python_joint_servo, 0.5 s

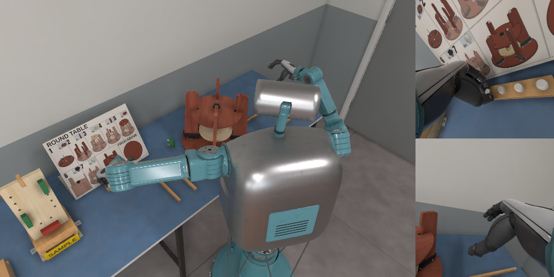R joints 57 35 -15 111 46 -69 40, 619 -200 379, 43 51 -74, 88 -5 47, 81, tips 15 -2 124, 21 95 126, 4 94 125. L joints 85 92 -114 90 40 -40 94, 369 667 28, 0 0 -100, -50 -87 0, 13, tips 14 -31 125, 21 -63 126, 4 -54 124. Torso joints 256. Base. Camera -607 409 1216, 70 -16 -70, -21 -98 2
right.servo_j([0.991, 0.613, -0.264, 1.940, 0.807, -1.210, 0.705])
right.gripper.move(0.081)
right.move_thumb(0.015, -0.002, 0.124)
right.move_index(0.021, 0.095, 0.126)
right.move_middle(0.004, 0.094, 0.125)
left.servo_j([1.476, 1.614, -1.995, 1.567, 0.694, -0.703, 1.645])
left.gripper.move(0.013)
left.move_thumb(0.014, -0.031, 0.125)
left.move_index(0.021, -0.063, 0.126)
left.move_middle(0.004, -0.054, 0.124)
torso.move(0.256)
base.move(0.000, 0.000, 0.000)

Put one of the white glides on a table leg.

right.servo_j([0.991, 0.613, -0.264, 1.938, 0.808, -1.209, 0.704])
right.move_middle(0.004, 0.095, 0.125)
left.servo_j([1.540, 1.616, -1.853, 1.659, 0.802, -0.883, 1.481])
left.gripper.move(0.000)
left.move_thumb(0.017, -0.044, 0.121)
left.move_index(0.021, -0.051, 0.122)
left.move_middle(0.004, -0.050, 0.123)
